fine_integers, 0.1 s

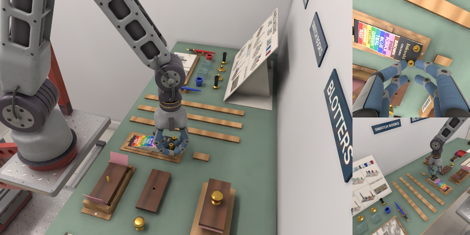R 671 94 911, 3 -6 -100, 93 36 1, 14, tips 18 -15 146, 18 15 146, -18 15 146, -18 -15 146. Base. Camera 845 -433 1498, -22 73 -65, 96 29 0
67058,9380,91137,17495,25393,-501,1434,1810,-1511,14649,1842,1522,14626,-1842,1478,14603,-1842,-1506,14622,0,0,0

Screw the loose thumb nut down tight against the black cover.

67803,9839,91120,10553,28875,-212,1489,1796,-1442,14647,1842,1495,14632,-1842,1497,14596,-1842,-1502,14626,3,-4,-1
